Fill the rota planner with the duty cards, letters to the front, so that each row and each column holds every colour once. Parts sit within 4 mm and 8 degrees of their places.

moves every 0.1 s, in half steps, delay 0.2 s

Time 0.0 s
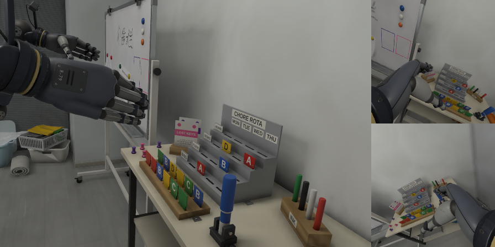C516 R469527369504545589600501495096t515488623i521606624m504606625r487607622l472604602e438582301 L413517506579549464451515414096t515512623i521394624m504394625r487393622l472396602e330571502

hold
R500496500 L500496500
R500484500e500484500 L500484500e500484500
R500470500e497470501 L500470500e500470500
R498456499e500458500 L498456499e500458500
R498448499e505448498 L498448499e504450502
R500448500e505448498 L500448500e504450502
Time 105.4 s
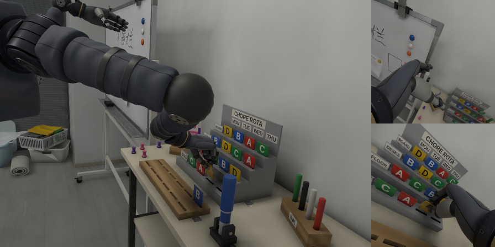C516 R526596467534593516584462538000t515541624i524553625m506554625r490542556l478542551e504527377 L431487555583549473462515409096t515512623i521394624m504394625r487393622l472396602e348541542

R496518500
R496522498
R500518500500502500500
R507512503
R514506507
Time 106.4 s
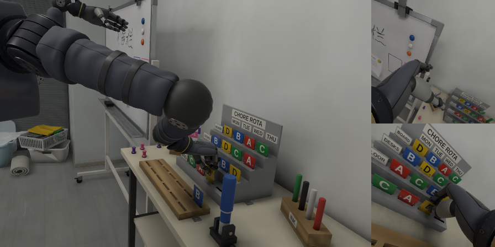C516 R528602468534593515585463536000t515541624i524554625m506554625r490542556l478542551e504531381 L431487555583549473462515409096t515512623i521394624m504394625r487393622l472396602e348541542

R500510500
hold
R500502500
hold
hold
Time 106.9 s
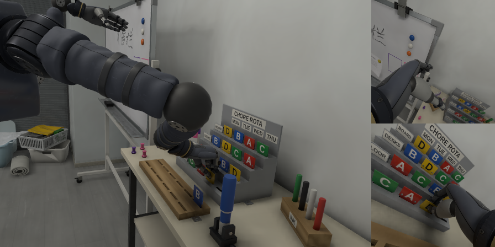C516 R529605468534593515585462536000t516541624i524554625m507554626r490543556l478542551e504532382 L431487555583549473462515409096t515512623i521394624m504394625r487393622l472396602e348541542

R498500499t501509497i499494498m499495497
Rt500503499i500498499m500498499
R498498499t500499500i500501500m500501500
R498496499t500498500i500502500m500502500
R498482499t500497500i500503500m500503500
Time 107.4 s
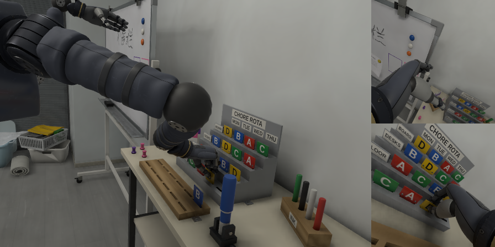C516 R528605468534593515585462536000t515540625i524555626m507556626r490543556l478542551e504532381 L431487555583549473462515409096t515512623i521394624m504394625r487393622l472396602e348541542

R497468496t500496500i500504500m500504500
R493464483t500492500i499507500m500507500r500499502l500498504
R487468467499498502500t500493500r500498506l500499503
R481474447i500503500m499503500r500499505l501498505
R475480428499498502500l501500503
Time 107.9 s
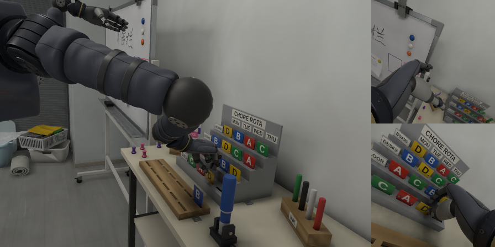C516 R527598465534593515585463537015t515532625i523562626m507563626r490541559l478540554e503527376 L431487555583549473462515409096t515512623i521394624m504394625r487393622l472396602e348541542

R472488416499498502500m500499499r500500502l500500503
R471498413498498504500r500500502l500500502
R473510423498498504500r500500502
R476522438r500500502l500500501
R484534459497498501500l501500501
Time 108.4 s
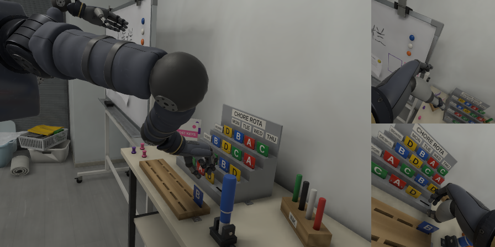C516 R520596444532594515585465538017t515531624i524563626m507563625r490541564l478540558e498516361 L431487555583549473461515409096t515512623i521394624m504394625r487393622l472396602e348541542

R493542477
R498538490r500499501l501500501
R499530497l500499501
R500516500
R497506501
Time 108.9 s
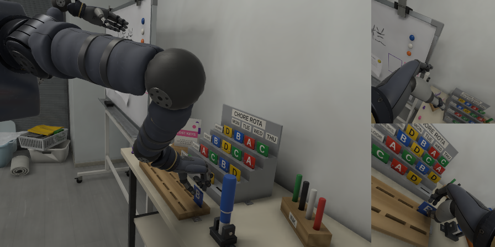C516 R518605438531594514585466540017t515531624i524563626m507563625r490540566l479539559e498517361 L431487555583549473462515409096t515512623i521394624m504394625r487393622l472396602e348541542

hold
R500500500
hold
hold
R502498501
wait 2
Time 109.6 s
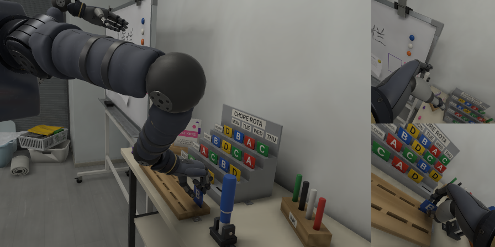C516 R517606438531594514585466540017t515531624i524563626m507563625r490540566l479539560e498518361 L431487555583549473462515409096t515512623i521394624m504394625r487393622l472396602e348541542

hold
Rt500505500i500494500m500496500
hold
Rt500505500i500494500m500495500
Rt500505500i500494500m500495500
Rt500505500i500494500m500495500
Rt500505500i500495499m500495500
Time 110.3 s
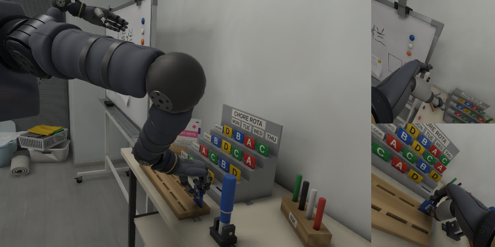C516 R518606438531594514585466540006t515536625i524557626m507558625r490540566l479539560e498518361 L431487555583549473462515409096t515512623i521394624m504394625r487393622l472396602e348541542

R500492500t500501499
R500476500t500506498i499496499m499499499
R505464504t501511496i498495498m499498498r500500497l501501498
R511458510t501514495i498494497m499496497
R526460524503500499500r500500497l501500497
